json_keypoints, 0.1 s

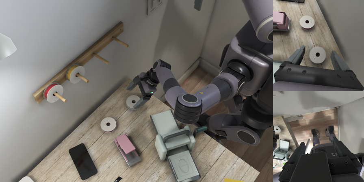R 338 48 1107, 0 0 -100, 0 -100 0, 94. L 365 478 820, 31 49 -81, 86 -51 2, 87. Camera -124 1039 2071, 34 -40 -85, -76 -65 1
{"right": {"points": [337.8, 47.8, 1226.7, 337.8, 105.0, 1106.8, 337.8, -9.0, 1106.6]}, "left": {"points": [327.7, 419.4, 917.5, 411.4, 451.1, 821.3, 319.1, 505.6, 818.7]}}

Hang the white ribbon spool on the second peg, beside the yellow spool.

{"right": {"points": [337.5, 48.0, 1226.7, 337.4, 105.2, 1106.8, 337.5, -8.8, 1106.6]}, "left": {"points": [331.3, 417.8, 914.5, 413.1, 451.1, 817.2, 320.1, 504.4, 816.3]}}
